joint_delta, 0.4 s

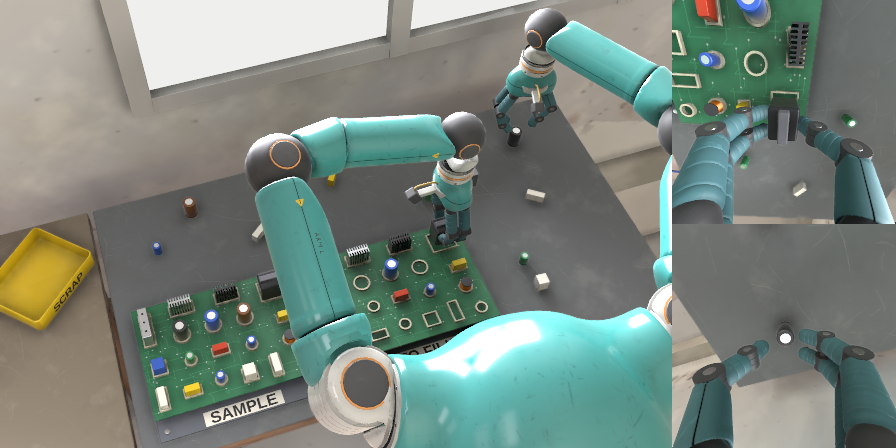R joints 120 55 -88 62 103 -86 -50, 654 -226 67, 0 0 -100, 14 99 0, 32, tips 0 -25 146, 12 24 147, -12 24 147. L joints 133 42 -91 103 -73 78 93, 442 -12 79, -1 1 -100, 99 12 -1, 27, tips 0 22 145, 12 -23 147, -12 -23 146. Torso joints 363. Base. Camera -328 350 1289, 55 -12 -83, -20 -98 1

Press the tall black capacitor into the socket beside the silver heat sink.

R487497493502498518500492t500504500i500496500m500494500 L502491485519466489535485t500474487i500523492m500521492
